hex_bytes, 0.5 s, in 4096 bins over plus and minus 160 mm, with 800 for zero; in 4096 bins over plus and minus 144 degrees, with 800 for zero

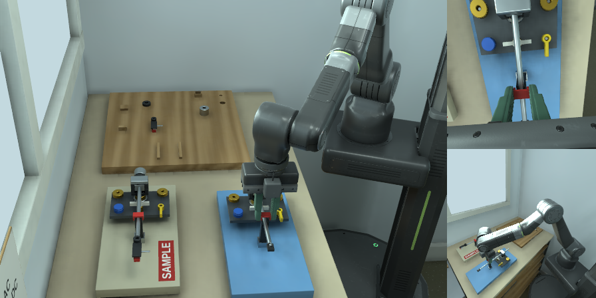R 120 771 921, 0 100 0, 100 0 9, 22. Base. Camera 888, 2 55 83, 100 -4 0

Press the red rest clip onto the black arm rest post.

80080B8DB800800800FFF800800800
